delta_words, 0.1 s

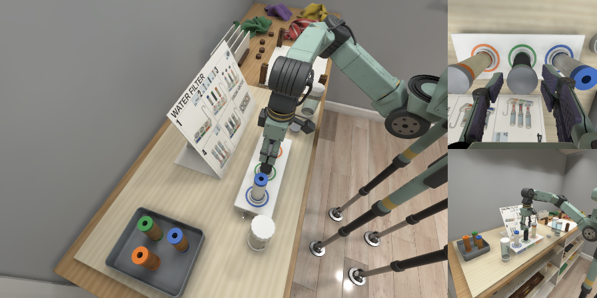R 125 510 367, 0 100 0, -36 0 -93, 58. Base. Camera 685, -2 81 59, 100 2 0

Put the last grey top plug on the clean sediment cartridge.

R up 1 tipaway 0 open 2 B500500500
